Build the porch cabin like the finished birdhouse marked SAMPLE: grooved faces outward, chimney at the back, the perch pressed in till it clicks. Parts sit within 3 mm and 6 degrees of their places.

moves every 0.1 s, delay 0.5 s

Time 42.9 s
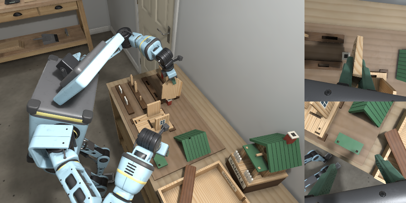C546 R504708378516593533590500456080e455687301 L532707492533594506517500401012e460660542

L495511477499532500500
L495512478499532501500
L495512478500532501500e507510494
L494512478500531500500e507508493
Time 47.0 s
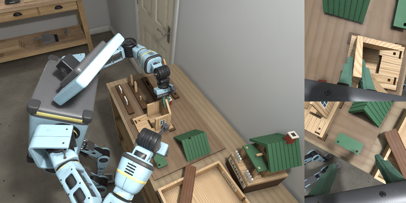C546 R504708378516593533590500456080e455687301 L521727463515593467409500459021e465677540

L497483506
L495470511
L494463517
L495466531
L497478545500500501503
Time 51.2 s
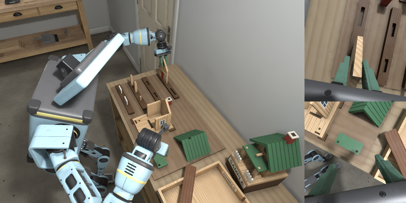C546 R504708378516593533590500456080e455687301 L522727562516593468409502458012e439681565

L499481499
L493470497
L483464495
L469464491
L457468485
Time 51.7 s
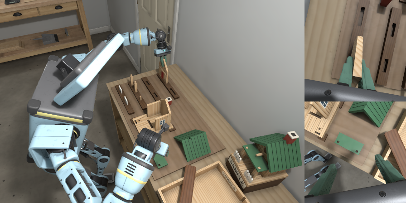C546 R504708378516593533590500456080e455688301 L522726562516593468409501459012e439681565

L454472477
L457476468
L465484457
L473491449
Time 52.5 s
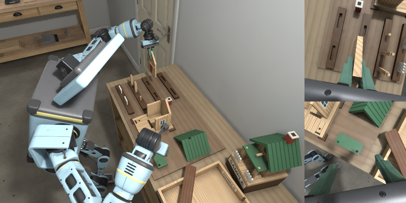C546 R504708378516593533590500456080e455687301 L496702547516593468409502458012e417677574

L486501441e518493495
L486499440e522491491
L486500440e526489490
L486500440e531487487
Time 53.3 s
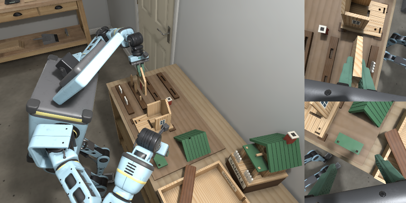C546 R504709378516593533590500456080e455687301 L482702498516594468409501459012e425672570

L521524451
L530529458e540505465
L532529467e532508470
L530526477e524511476
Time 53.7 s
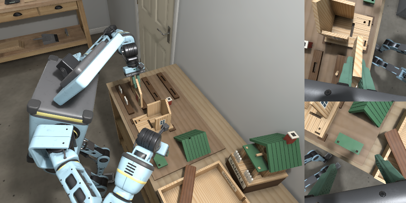C546 R504708378516593533590500456080e455687301 L478703473515594468409501459012e442666560

L525520489e514510486
L519514499
L511507502
hold
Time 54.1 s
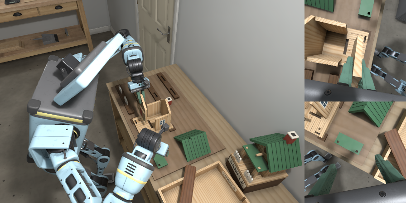C546 R505708378516593533590500456080e455687301 L488714455514594468409500459012e459667545

hold
hold
L500500501
L501502502
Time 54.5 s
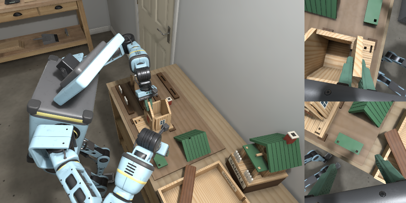C546 R504708378516593533590500456080e455687301 L496721452515594468409500459012e463670541

L501503502
L501503501
L501503500
L500504500
L500504500
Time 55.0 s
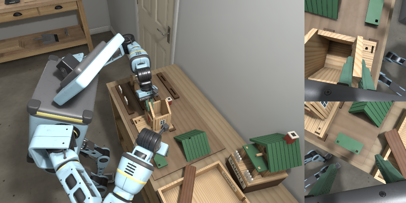C546 R504708378516593533590500456080e455687301 L497721452515594468409500459012e463671541

L500504501
L500504500
L500505500
L500505500
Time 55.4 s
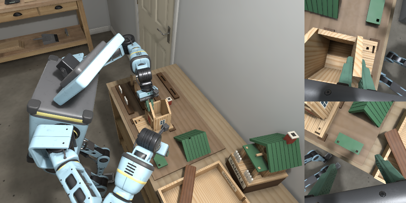C546 R504708378516593533590500456080e455687301 L497723452515594468409500459012e463672542

L500504500
L500504500
L500504500
L500503500
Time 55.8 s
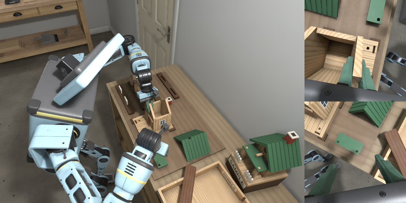C546 R504708378516593533590500456080e455687301 L497725452515594468409500459012e463673542

L500502500
hold
hold
L500500500
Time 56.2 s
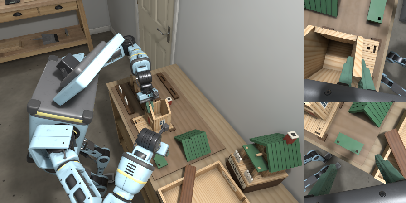C546 R504708378516593533590500456080e455687301 L497727452515594468409500459012e463674542

hold
hold
hold
L500500500500500500514
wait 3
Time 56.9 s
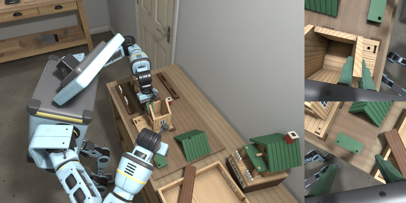C546 R504708378516593533590500456080e455687301 L497727452515594468409500459012e463674542

hold
hold
L499494502
L498488504
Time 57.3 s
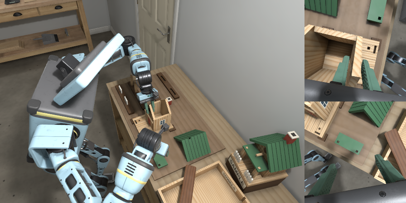C546 R504708378516593533590500456080e455687301 L497727452515594468409500459026e463674542

L497479507
L496473510500499500513
L496469511
L495470511500500501530
L496475508
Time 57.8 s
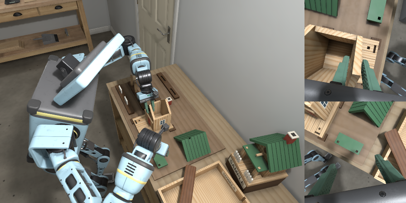C546 R504708378516593533590500456080e455687301 L497724453515593468409500459026e463673543

L498483506
L499491503
hold
hold
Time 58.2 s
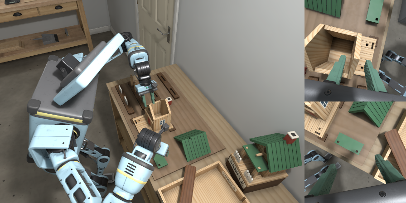C546 R504708378516593533590500456080e455687301 L494712458515593468409500458053e459668546

hold
B500499503
B498497512
B496493525
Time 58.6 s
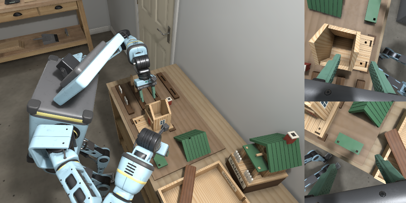C546 R504708378516593533590500456080e455687301 L494707459515594468409500458060e457666547

B494488538
B493485549
B492482559
B491480567
B490478572
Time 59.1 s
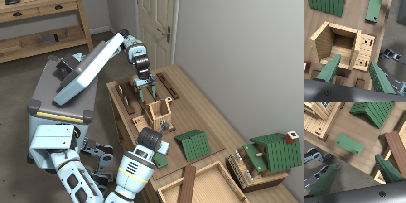C546 R506708381515593534591500459080e459687302 L492707462516594468411500455060e453666548

B489477576
B489477576
B490477574
B491478570
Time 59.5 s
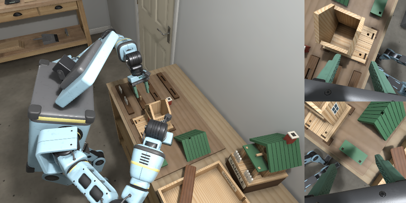C546 R509708394509593536597500475080e477687308 L482707471521593471420500440060e429666550

B491481564
B492484556
B494487545
B495490533
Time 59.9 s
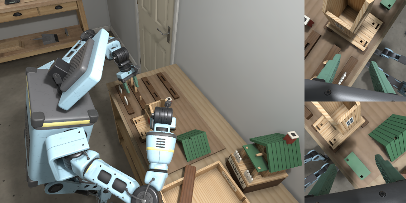C546 R511708412501593537600500497080e498687321 L467707481527593477435500424060e397666546

B497494520
hold
hold
R500501500500500500503 L500501501500499500504 B500500500
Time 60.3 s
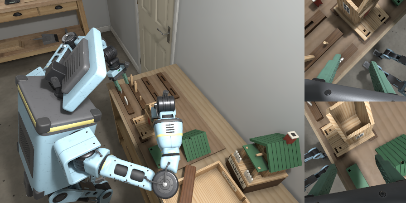C546 R509708424495593537599500513080e510687332 L455707486530593481448500415060e378666540

R501507494500499500500 L500506502500496500500
R502514485500497500500 L501513504500491500507
R503523475499496500500 L502522507500485501500
R504530468499495500503 L503530510500480501503
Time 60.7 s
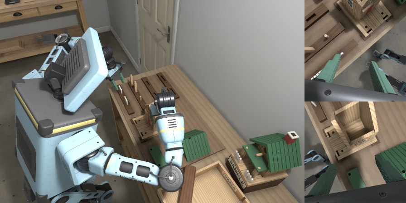C546 R509708428493593537598500518080e515687337 L451707487531594483452500412060e370666536

R505536463499493500500 L503537512500475501500
R505539459499493499500 L503540514500472501504
R505541457499493499500 L502542514500471501500e506512501
R505540458499492500504 L502541514500471501500e507513501
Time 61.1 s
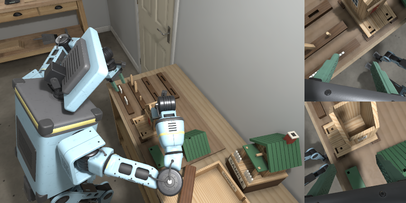C546 R509714422492593536598500522083e513689330 L452713489533594487464499407067e370668536

R505537460499493500500 L502538513500474500500e510515499
R505533465499494499500 L502533512500477500500e509514499
R503527472499495499500 L501525509500482500500
R502518481499497500500 L501517506500488500503
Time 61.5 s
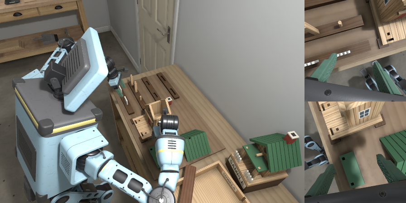C546 R511731405489594534595500531086e503689311 L453730495533594500503498400074e371674537

R502509490 L500509503500494500500
R501503497500499500500
R500500500
hold
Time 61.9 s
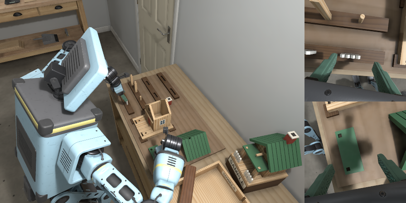C546 R512745390487594532591500540090e494684301 L454744500531595510537498407074e375679536

hold
hold
L500506502500500501500
L501512504500500501494
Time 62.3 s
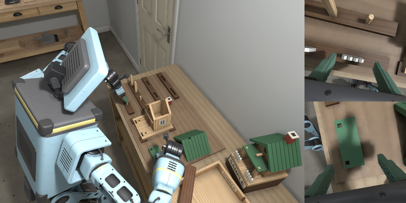C546 R512747388486594531591500542090e492684299 L454746501530595512541498409077e376681536

L502517504
L504519504500500500490
L504517503
L503512501
L502506500
hold
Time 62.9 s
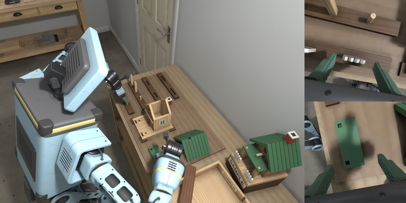C546 R512747388486594531591500542090e492684299 L455749502529595512541498409071e376683536

hold
L500500500500500500460
L500500500500500500460
L500500500500500500460
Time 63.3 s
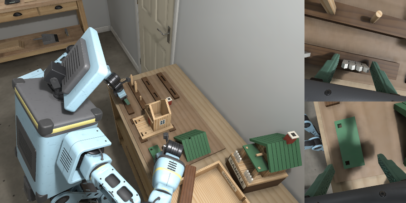C546 R512747388486594531591500542090e492684299 L456756503529595512542499409065e377686536

L500500500500500500460
L500500500500500500490
L500500500500500500490
L500500500500500500490
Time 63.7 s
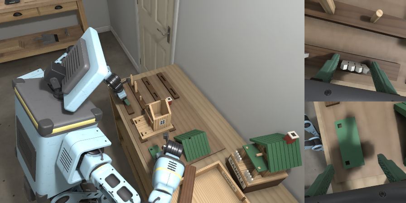C546 R512747388486594531591500542090e492684299 L456756503529595512542499409054e378686536

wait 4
L500492500
L501484499
R500500500 L504478493e508485497
L508478483
L515484468
L521494456
